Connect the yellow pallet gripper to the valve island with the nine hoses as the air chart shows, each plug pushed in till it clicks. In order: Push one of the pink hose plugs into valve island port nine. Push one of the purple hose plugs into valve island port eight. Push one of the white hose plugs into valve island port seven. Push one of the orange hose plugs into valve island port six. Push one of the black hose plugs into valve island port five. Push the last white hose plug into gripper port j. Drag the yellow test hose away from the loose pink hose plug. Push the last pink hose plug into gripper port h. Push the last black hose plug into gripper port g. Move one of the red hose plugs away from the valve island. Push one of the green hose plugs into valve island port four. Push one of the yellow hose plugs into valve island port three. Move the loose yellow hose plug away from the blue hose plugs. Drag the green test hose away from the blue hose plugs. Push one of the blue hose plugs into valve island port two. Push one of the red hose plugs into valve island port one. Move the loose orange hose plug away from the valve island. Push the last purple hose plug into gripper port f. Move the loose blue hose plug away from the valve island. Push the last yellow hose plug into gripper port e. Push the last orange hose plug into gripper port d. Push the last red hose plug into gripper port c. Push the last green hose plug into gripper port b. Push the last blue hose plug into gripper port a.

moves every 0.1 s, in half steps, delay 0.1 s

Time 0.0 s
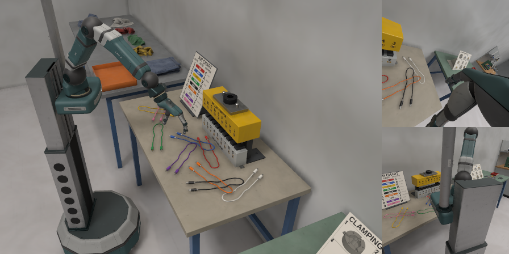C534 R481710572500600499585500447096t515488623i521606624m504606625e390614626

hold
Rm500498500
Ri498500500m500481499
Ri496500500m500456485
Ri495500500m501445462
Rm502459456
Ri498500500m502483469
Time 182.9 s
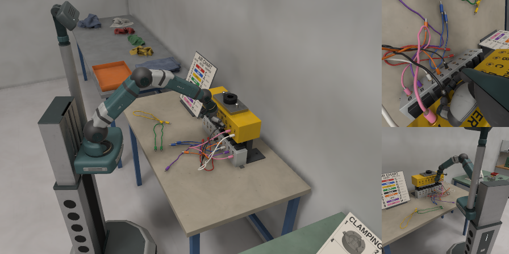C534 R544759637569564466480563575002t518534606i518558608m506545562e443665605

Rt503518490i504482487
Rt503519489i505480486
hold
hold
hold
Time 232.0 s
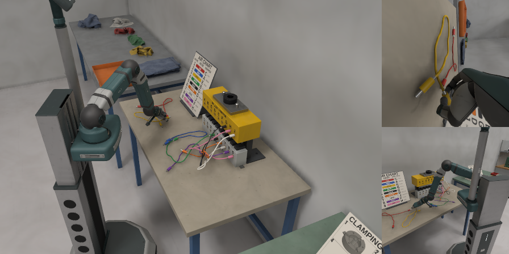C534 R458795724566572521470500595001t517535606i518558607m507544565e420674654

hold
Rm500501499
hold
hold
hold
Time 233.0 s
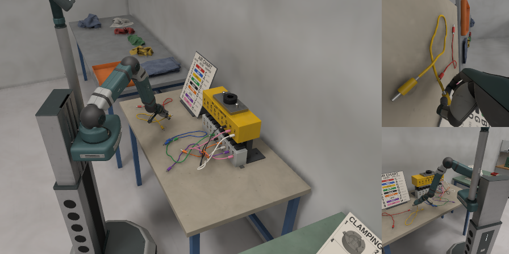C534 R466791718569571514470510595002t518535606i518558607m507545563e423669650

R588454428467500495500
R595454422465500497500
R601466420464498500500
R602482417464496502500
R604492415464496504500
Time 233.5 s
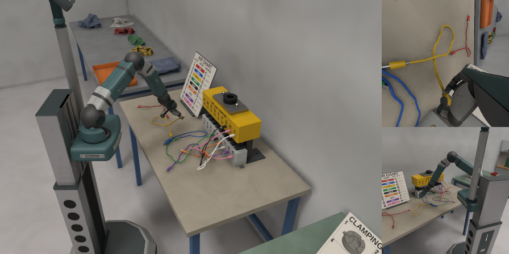C534 R487782699571571495470537588002t518535606i518558607m507545563e430660640

R606496413464494506500
R604502415467494509500
R597512422471494511500
R579530449481496507500
R557548477490498504500
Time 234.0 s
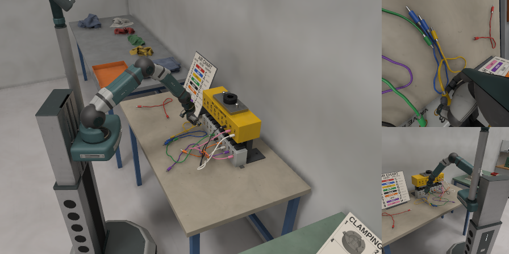C534 R514785677566571478462558572002t518535606i518558607m507545563e445667631

R540554496496500503500
R527548504
R513528504
hold
hold
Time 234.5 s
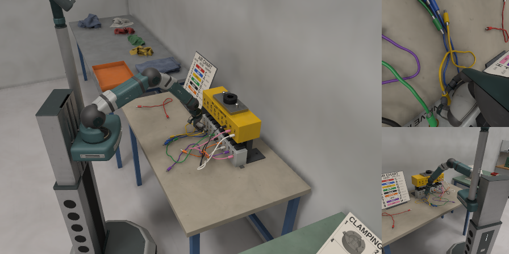C534 R520794677566572476461559570002t518535606i518558607m507545563e449678632

hold
R500500500500500500500
R502500500
R506502501500504502500
R511504504499506506500
R511504504
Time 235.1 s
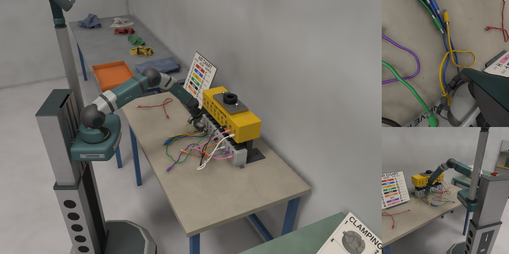C534 R521795677565572475462559571002t518535606i518558607m507545563e450678632

R511502504498502502500
R511498504
R509498503
R509498503
R509498503
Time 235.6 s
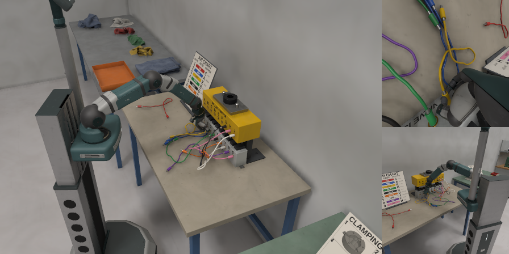C534 R523795678563573473462559571001t518535606i518558607m507545563e451682632

hold
hold
hold
hold
hold
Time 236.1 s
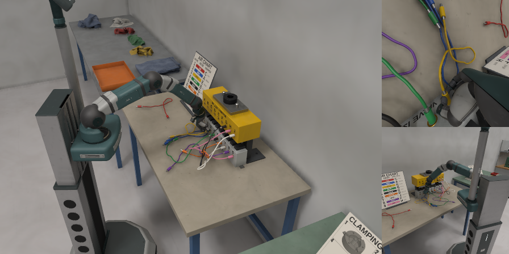C534 R524795679563573473462559571001t518535606i518558607m507545563e451683632

hold
hold
R509498503
R515496504
R519494505
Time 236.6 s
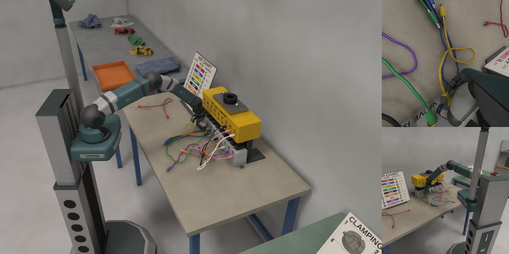C534 R524795679563573473462559571001t518535606i518558607m507545563e451683632

R522494509
R524494508t501518490i504481487
R521494507
R522494509t501519489
hold
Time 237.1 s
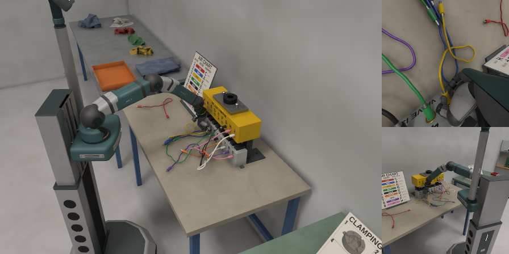C534 R526795680562573473461560570001t519535605i519558607m507545563e452686633

R515496506
R507496503
R504496501
R502498500
R502498500
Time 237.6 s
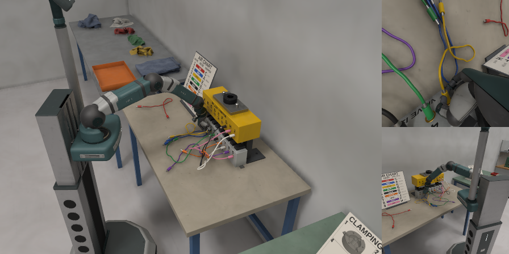C534 R526795680563573473461559571001t520535605i519558607m507545563e451685632

hold
hold
R500500500500500500500
hold
hold
hold
R500500500
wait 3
Rt501514493i502486492
R502498500t500504498i500495498
R504498499t500499500i500501500
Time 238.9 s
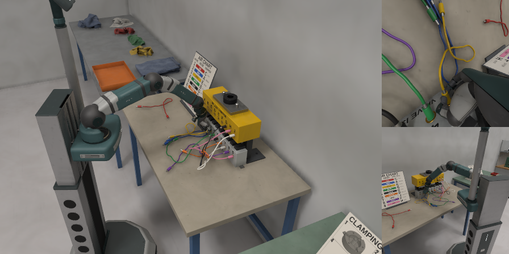C534 R526795680563573473462559571001t519535605i519558607m507545563e451684632

Rt500497500i499503499
Rt500495500i500505499m500500501
Rt498492501i498507500m500499505
Rt498495501m500498507
Ri499503500m500498507
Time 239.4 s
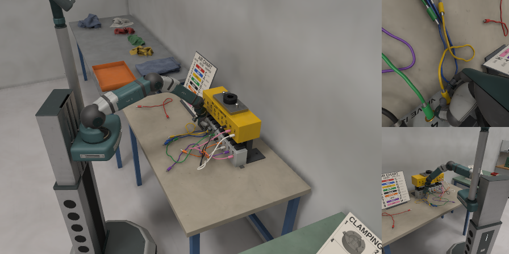C534 R527794680563573473462559571010t519529606i518564607m507545564e451685632

R496496501m499500506
R486484504
R472470504500496500500m500501503
R455456499
R440452491502498500500m500500501
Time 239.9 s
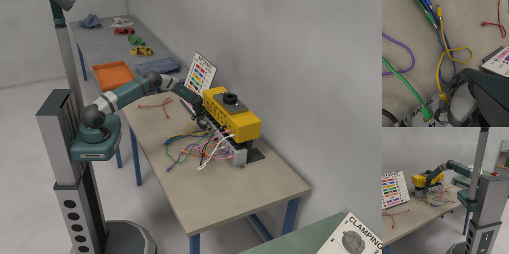C534 R524791680563573474461559570013t517527606i517567607m506544573e450680633

R424456492506506499500
R409466498512514500500
R394482506520524501500
R382498512527530502500
R379514515529532506500
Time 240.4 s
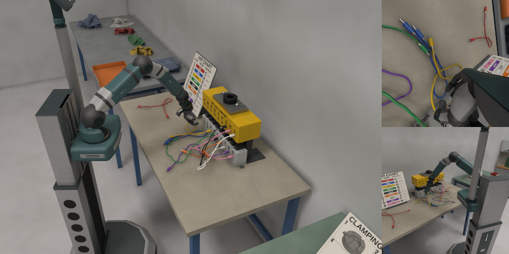C534 R499782680561576476470550581013t517527606i517567607m506544574e436657632

R381522515530530508500
R387526514528528510500
R397524512526524510500
R419518511522516509500
R445510509515510506500
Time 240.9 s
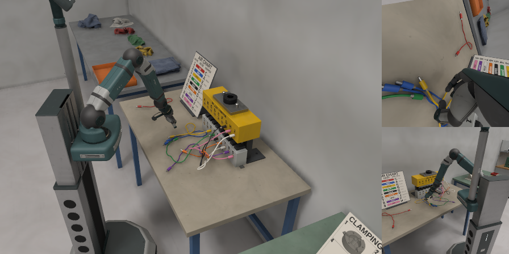C534 R470788683550585482490526596013t517527606i517567607m506544574e427654637

R470504505
R488502502502502502500
hold
hold
hold
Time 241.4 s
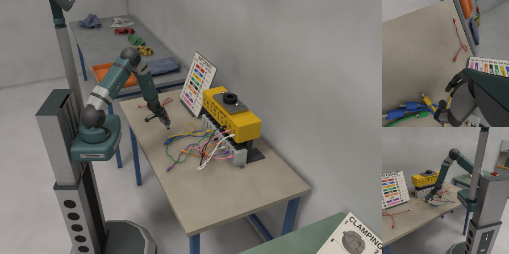C534 R464789684547587485493521598013t517527606i517567607m506544574e426654638

R502502500
R514520496494502503500
R525542492489504508500
R531558491485504510500
R531562491485504510500
R519554493
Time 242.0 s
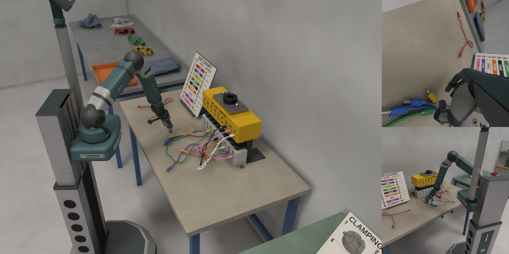C534 R468796683543588478494527596013t517527606i517567607m506544574e430660640

R507540495496502503500
R502522498
hold
Ri500500501
hold
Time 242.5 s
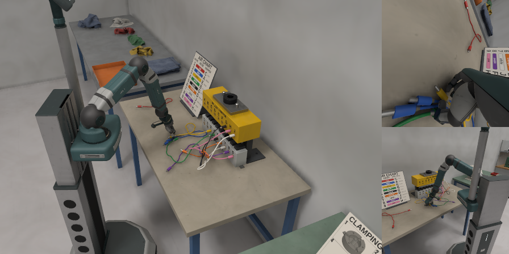C534 R471805682540588474495531595013t517527606i517566607m506543574e434667642

Rt500505500i500496501
hold
Ri500495500
Rt500503500i501495500
Ri501495500
Rt500502500i501495500
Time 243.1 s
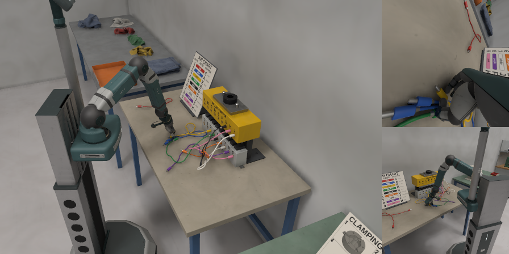C534 R471805682540588474495531595005t517532606i518561608m506543574e434667642

Rt500502500i500497500
Rt501506496i501494496m500500499
Rt502514492i503487491m500500497
Rt503520487i505481486
R502500498i504482487m500500497
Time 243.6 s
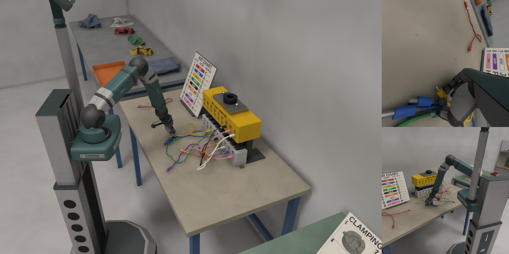C534 R471805682540588474495531595003t518533607i518558608m506544572e434668642

R502486498t502522486i504480487m500500497
R502472498m500500497
R500464498t501519488i503483490m500500497
R500466500t500515491i502487493m500500497
R500480500t500511493i501491495m500500497
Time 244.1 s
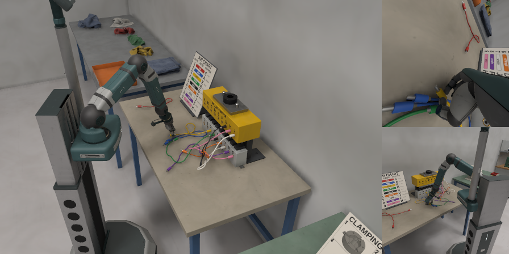C534 R471800682540588474495531595003t519533607i519557608m506544568e432662640

Rm500500497
Ri502490494m500500497
hold
R498498502502500500500m500501498
R484488513506504499500
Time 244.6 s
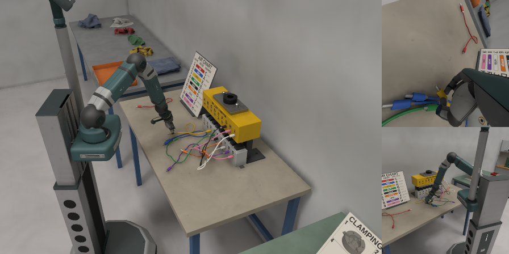C534 R471798682540588474495531595003t518533607i518558608m506544563e432662640

R465480524512508502500
R441474539521512503500
R423480552527514506500
R416502558531514507500t500512493i502489493
R415528554530512510500t501514492i503487492
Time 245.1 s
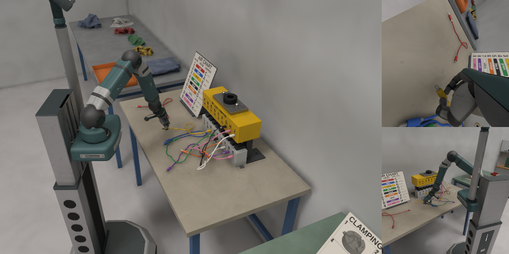C534 R458793692536592486503514599003t518533607i518558608m506545562e423658644

R421542537521504507500t501516490i503485490
R426544518511496504500t501518489i504483489
R436538504505492503500i504484489
R447530500502492502500t500514492i502487492m500501499
R469518499t500511494i502490494
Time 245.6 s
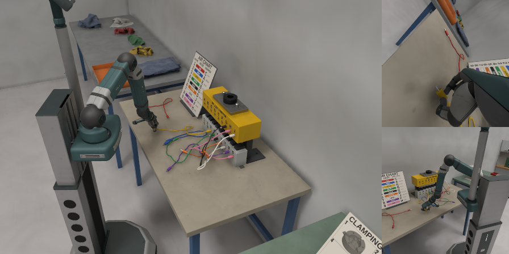C534 R439803698531595498503501600003t518533607i518558608m506545562e417667652

R488508500
Rm500500501
hold
hold
hold
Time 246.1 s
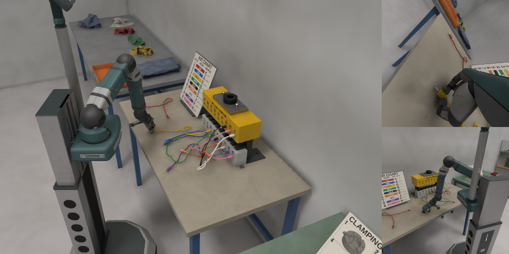C534 R436805698531595499501501600003t517533607i518558609m506545562e416668653

Rt501505497i501494497
Rt500501500i500499500
Rt500498500i500502500
Rt500495500i500505500
Rt500491499i499511499m500499503
Rt500494499i499509499m500499506
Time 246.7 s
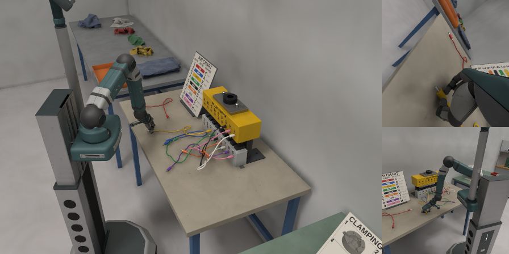C534 R436805698531595499501501600008t517530607i518561609m506545563e416668653

Rt500497500
Ri499501500m500500506
R498490500500498500500m500500505
R494472499i500499500m500499505
R492454499500498500500
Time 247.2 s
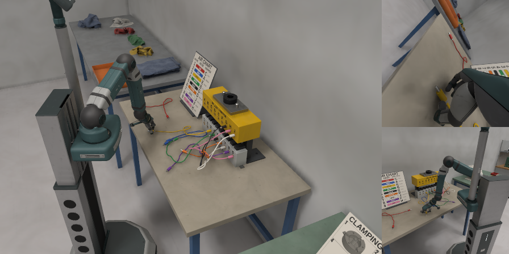C534 R436804699531595499501501600016t517525607i517568608m506544572e415665652

R492440499t500501500
R500440488503508506500m500500501
R515454463504526516500
R533474438508548527500
R546492418513566534500
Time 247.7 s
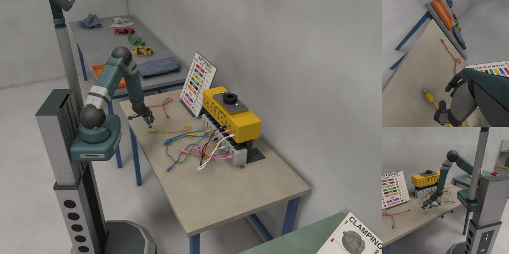C534 R437791694524597498513499599015t517526607i517568608m506543574e416653644

R552502405516576538500
R555504400518580538500
R555504398520582535500
R555506396520582535500
R552508395521582533500
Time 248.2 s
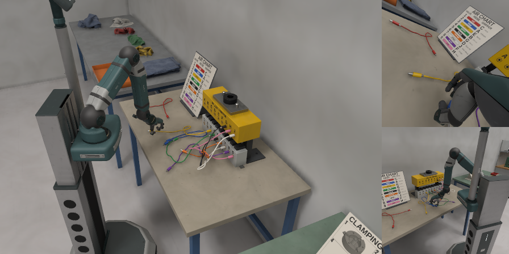C534 R448791669491599510575500566015t517526607i517568608m506543574e429652633

R550508395523582531500
R548508404522576525500
R542506417520566521500
R532506432517554516500
R523504450512540510500
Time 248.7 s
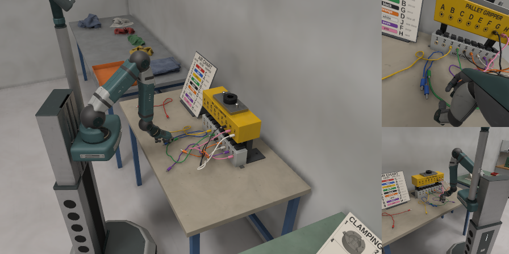C534 R459792647484590540599515506015t517526607i517568608m506543574e442654622

R515502467507524507500
hold
hold
hold
hold
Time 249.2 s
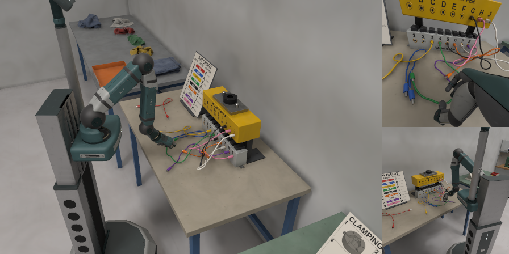C534 R461792642487588546598519492015t517526607i517568608m506543574e444654620

R500512516501492494500t501505500i501495500
R500524536504484485500
R498534551503478481500i501495500
R498536555505476479500i500498500
R498538549505480481500t500501500
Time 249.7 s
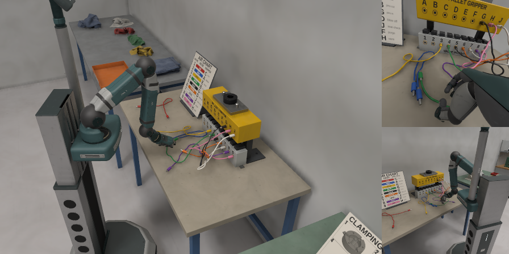C534 R461799651491588546600507506007t518531607i518563608m506543574e445664628

R498540539504486485500t500500499i500497499m500500499
R497538523503492491500t500501500i500499500m500501500
R499534508t500502499i500497499m500500499
R498520502t500501500i500501500m500500501
hold
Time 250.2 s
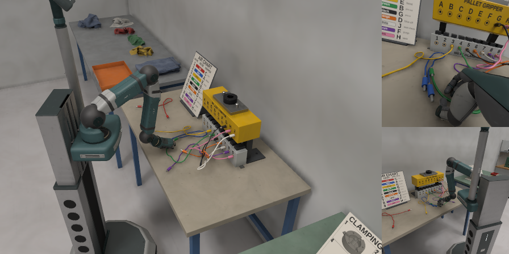C534 R461807657494588548599500514004t518533606i518560607m506543574e447676634

R498504500500500500500t500499501
R500502500t499498501
Rt499503501i500497501
Ri500496501
hold
Rt500503500i501495500
